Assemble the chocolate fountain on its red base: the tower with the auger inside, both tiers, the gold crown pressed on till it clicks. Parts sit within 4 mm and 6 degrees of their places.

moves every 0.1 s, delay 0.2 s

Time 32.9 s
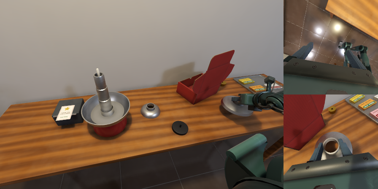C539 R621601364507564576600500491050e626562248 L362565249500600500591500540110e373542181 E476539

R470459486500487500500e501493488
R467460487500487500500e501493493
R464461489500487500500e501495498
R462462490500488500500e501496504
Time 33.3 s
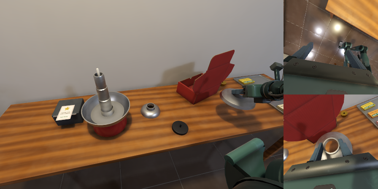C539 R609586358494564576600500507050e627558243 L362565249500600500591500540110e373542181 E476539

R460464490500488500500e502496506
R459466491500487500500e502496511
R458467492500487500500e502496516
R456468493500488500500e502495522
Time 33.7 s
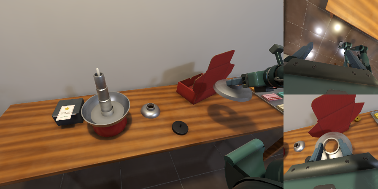C539 R592570354480565574597500526050e627557246 L362565249500600500591500540110e373542181 E476539

R455470493500488500500
R454472494500488500500
R453473494500487500500
R451475495500487501500
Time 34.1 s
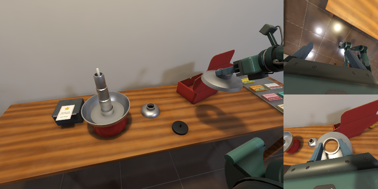C539 R573557351467565569590500543050e628553257 L362565249500600500591500540110e373542181 E476539

R450477496500488501500
R450479496500488500500
R450480496501488500500
R449482497501488501500
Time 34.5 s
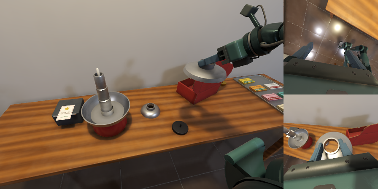C539 R551547349455565561581500559050e626546272 L362565249500600500591500540110e373542181 E476539

R448484497500487501500
R447486498500487500500
R447488498500488500500
R447490498500488500500e475480536
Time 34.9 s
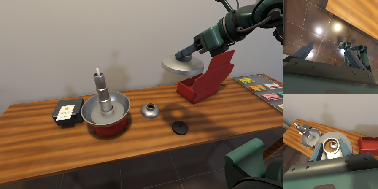C539 R529540348444565552568500573050e619538289 L362565249500600500592500540110e373542181 E476539

R446492498500487501500e472478533
R446493499501487501500e470480531
R447496499501487500500e467483530
R447500499500487500500
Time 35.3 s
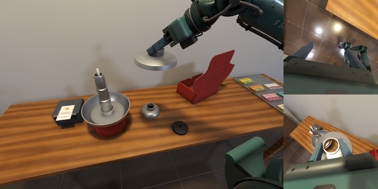C539 R506536348435565541553500585050e607529305 L362565249500600501591500540110e373542181 E476539

R447502500500488501500
R447505500500488501500
R448507500500487500500
R451509501500487500500
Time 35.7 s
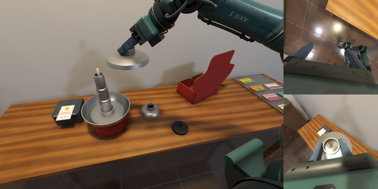C539 R482537348429565528536500593050e591524317 L362565249500600500591500540110e373542181 E476539

R456510501500489500500e463500516
R466508501500492501500e473499510
R478505500501495501500e483501506
R490502500501497500500
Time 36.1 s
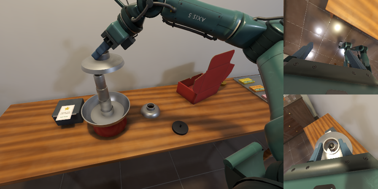C539 R464541348425565515520500598050e576524324 L362565249500600500592500540110e373542181 E476539

R498500500500499500500
hold
R501500500
hold
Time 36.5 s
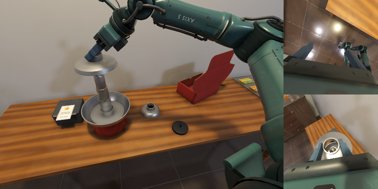C539 R461542348425564514518500598050e573524325 L362565249500600501592500540110e373542181 E476539

hold
R499506500
R499513500
R499519500
R500522499
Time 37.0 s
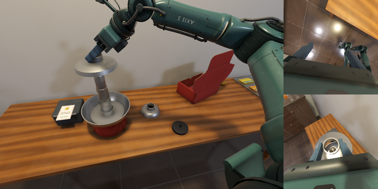C539 R461544348425565514518500598050e573526325 L362565249500600501591500540110e373542181 E476539

R500525499
R500526500
R500526501
R500525500
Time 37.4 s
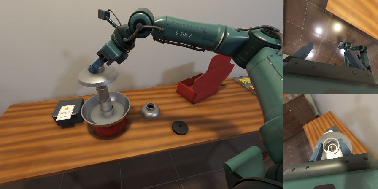C539 R460555348425564514518500598050e574530326 L362565249500600501591500540110e373542181 E476539

R500528499
R500531500e503509500
R500530500
R500528500
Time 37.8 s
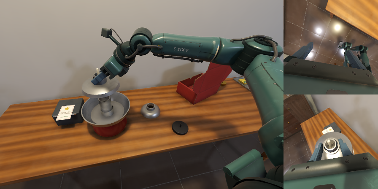C539 R460567348425564514518500598050e575535326 L362565249500600500592500540110e373542181 E476539

R500529500
R500529500
R500524500
R500516500
